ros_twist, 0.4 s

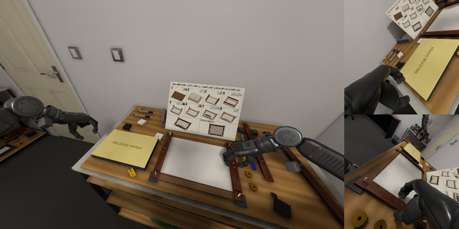R 420 -281 49, 1 2 -100, 25 97 2, 40, tips 15 19 125, 24 74 126, 7 74 126, -10 40 66, -21 39 59. L 522 397 136, 0 0 -100, -79 61 0, 40, tips 15 -19 124, 24 -74 126, 7 -74 126, -10 -40 66, -21 -39 60. Base. Head 0 30. Camera 136 0 529, 81 0 -59, 0 -100 0

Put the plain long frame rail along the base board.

right_twist: {linear: {x: -0.009, y: -0.134, z: 0.086}, angular: {x: -0.02, y: -0.01, z: 0.05}}
right_gripper: {position: 0.044}
right_thumb: {thumb_x: 0.000, thumb_y: -0.005, thumb_z: 0.000}
right_index: {index_x: 0.000, index_y: 0.005, index_z: 0.000}
right_middle: {middle_x: 0.000, middle_y: 0.005, middle_z: 0.000}
right_ring: {ring_x: 0.000, ring_y: 0.000, ring_z: 0.000}
right_little: {little_x: 0.000, little_y: 0.000, little_z: 0.000}
left_twist: {linear: {x: 0.000, y: 0.000, z: 0.000}, angular: {x: 0.00, y: 0.00, z: 0.00}}
left_gripper: {position: 0.040}
left_thumb: {thumb_x: 0.000, thumb_y: 0.000, thumb_z: 0.000}
left_index: {index_x: 0.000, index_y: 0.000, index_z: 0.000}
left_middle: {middle_x: 0.000, middle_y: 0.000, middle_z: 0.000}
left_ring: {ring_x: 0.000, ring_y: 0.000, ring_z: 0.000}
left_little: {little_x: 0.000, little_y: 0.000, little_z: 0.000}
cmd_vel: {linear: {x: 0.000, y: 0.000}, angular: {z: 0.000}}
head: {pan: 0.00, tilt: 0.00}
